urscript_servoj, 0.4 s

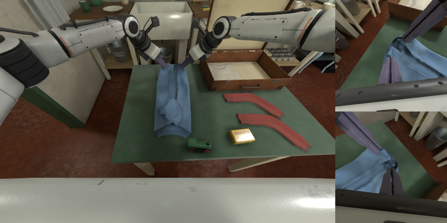R joints 103 24 -117 66 118 -40 -17, 686 -79 90, 41 43 -80, 75 -66 3, 4. L joints 91 18 -94 59 99 -51 -13, 690 18 92, 39 -45 -80, -78 -62 -3, 3. Torso joints 284. Base. Head 0 55. Camera 142 0 442, 57 0 -82, 0 -100 0
servoj([1.7971, 0.4188, -2.0366, 1.1575, 2.0650, -0.7003, -0.2911]) # right
rq_move(246) # right
servoj([1.5903, 0.3092, -1.6401, 1.0311, 1.7212, -0.8976, -0.2268]) # left
rq_move(248) # left
set_torso([0.284])
set_base([0.000, 0.000, 0.0000])
set_head([0.0000, 0.9600])

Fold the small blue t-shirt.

servoj([1.9374, 0.4908, -2.1105, 1.3725, 2.0264, -0.6528, -0.1620]) # right
rq_move(244) # right
servoj([1.6922, 0.4153, -1.7035, 1.2771, 1.6859, -0.8758, -0.0552]) # left
rq_move(244) # left
set_torso([0.283])
